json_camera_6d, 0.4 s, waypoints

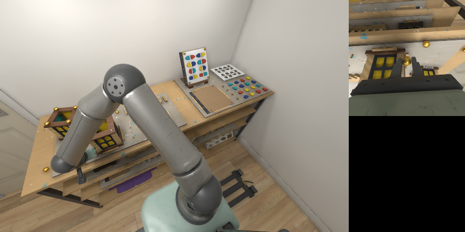R -427 200 656, -25 20 95, -88 36 -30, 24. Base. Camera 727, 0 -65 -76
{"arm": {"position": [-0.427, 0.200, 0.656], "rotation": [0.401, 0.912, -0.088, -0.882, 0.358, -0.305], "gripper": 0.024}, "base": [0.000, 0.000, 0.000]}

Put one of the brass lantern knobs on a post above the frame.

{"arm": {"position": [-0.428, 0.136, 0.604], "rotation": [0.734, 0.627, -0.260, -0.662, 0.576, -0.479], "gripper": 0.016}, "base": [0.000, 0.001, 0.000]}
